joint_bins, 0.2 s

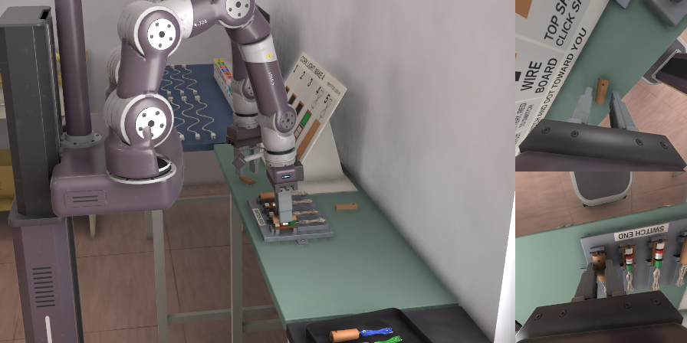R joints -22 11 53 97 -6 14 28, 366 -73 52, 8 0 -100, 0 100 0, 19. L joints 15 35 18 124 5 4 94, 342 263 33, 0 -1 -100, -91 -40 0, 34. Torso joints 703. Base. Camera 34 -1517 722, 17 92 -36, 98 -18 0

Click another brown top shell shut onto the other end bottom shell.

129 128 128 128 128 128 127 42 127 128 128 128 128 128 128 91 128 128 128 128
